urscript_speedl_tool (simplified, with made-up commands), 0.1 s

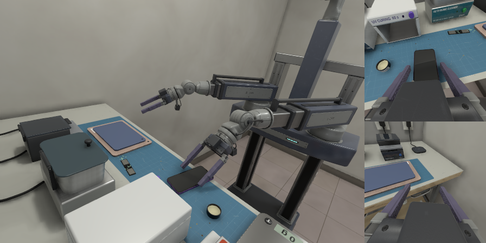R -146 351 867, -86 47 -21, -24 0 97, 80. L 82 395 474, -62 65 -44, -58 0 82, 80. Camera 419, 5 42 91, 99 -12 0

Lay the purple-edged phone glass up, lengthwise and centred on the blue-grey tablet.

right: speedl(in_tool([0.000, 0.000, 0.000, 0.00, 0.00, 0.00]), a=5)
right: rq_move(0)
left: speedl(in_tool([-0.014, -0.002, 0.013, -0.01, -0.09, -0.01]), a=5)
left: rq_move(0)
